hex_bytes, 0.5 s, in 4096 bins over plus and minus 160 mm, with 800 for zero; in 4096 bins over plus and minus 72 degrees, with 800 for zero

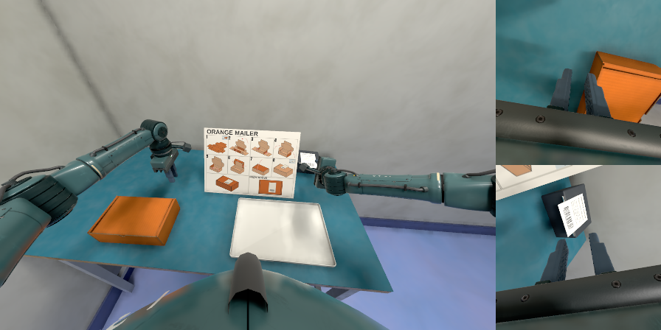R 289 465 510, 13 48 87, 9 -88 47, 30. L -300 478 462, -1 100 -3, -5 -3 -100, 19. Base. Head 0 42. Camera 629, 0 67 74, 100 0 0

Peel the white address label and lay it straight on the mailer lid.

7F168ACE56A17F7810BA0800800800800800800D2B800800800800800
